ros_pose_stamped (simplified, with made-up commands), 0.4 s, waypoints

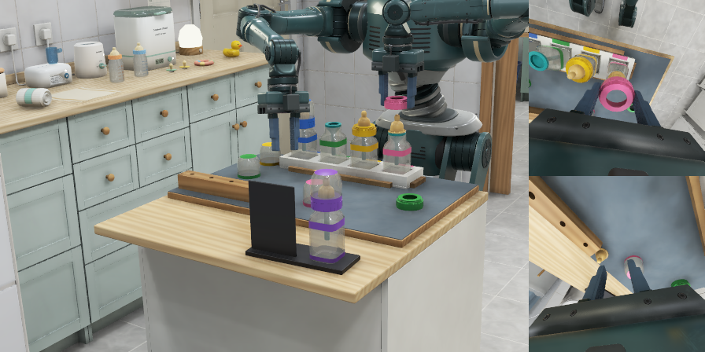R 592 -49 938, 20 14 -97, -89 44 -12, 38. L 377 124 1013, 0 0 -100, 1 100 0, 57. Base. Camera 2009 924 1401, -77 -56 -30, -58 81 -4
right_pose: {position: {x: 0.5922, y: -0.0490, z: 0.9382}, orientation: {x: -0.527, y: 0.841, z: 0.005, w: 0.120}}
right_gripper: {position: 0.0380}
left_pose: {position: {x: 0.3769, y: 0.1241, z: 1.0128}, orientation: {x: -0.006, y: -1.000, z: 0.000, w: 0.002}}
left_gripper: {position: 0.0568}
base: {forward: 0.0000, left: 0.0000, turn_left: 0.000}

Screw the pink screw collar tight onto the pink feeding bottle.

right_pose: {position: {x: 0.6487, y: -0.0478, z: 0.9182}, orientation: {x: -0.642, y: 0.754, z: 0.012, w: 0.141}}
left_pose: {position: {x: 0.3771, y: 0.1242, z: 0.9688}, orientation: {x: -0.006, y: -1.000, z: 0.001, w: 0.001}}
left_gripper: {position: 0.0522}
base: {forward: 0.0001, left: 0.0001, turn_left: 0.000}
